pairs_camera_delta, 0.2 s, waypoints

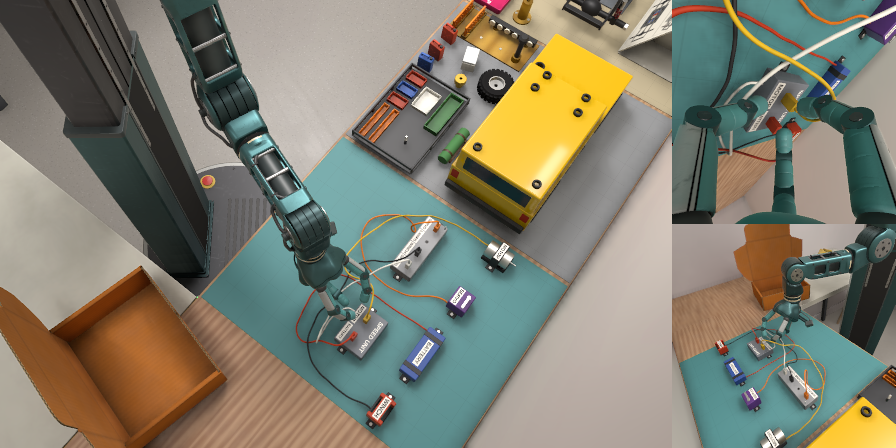R 31 153 1230, 53 69 49, 59 12 -80, 33, tips 0 -27 153, 20 12 153, -21 12 153. Base. Camera 2056, 0 -39 -92

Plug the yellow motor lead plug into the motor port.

position x=-21 y=-57 z=-91 rotation rx=-18.4 ry=+10.9 rz=-3.5 grip=+51 thumb thumb_x=+0 thumb_y=-25 thumb_z=+0 index index_x=+25 index_y=+14 index_z=+0 middle middle_x=-24 middle_y=+14 middle_z=-1 | base forward=+0 left=+0 turn_left=+0.0
